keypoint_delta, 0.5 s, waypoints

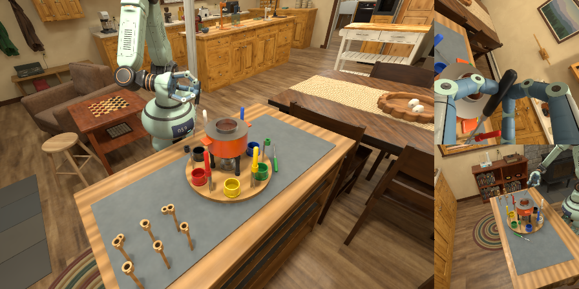R -79 271 664, 97 16 -15, -7 -43 -90, 8, tips 0 -20 133, 7 6 131, -5 6 132. Base. Camera 639, -4 61 79, 100 6 0

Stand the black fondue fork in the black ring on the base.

R439559497488451421474476437t500510495i492491491m506489492 B500500500
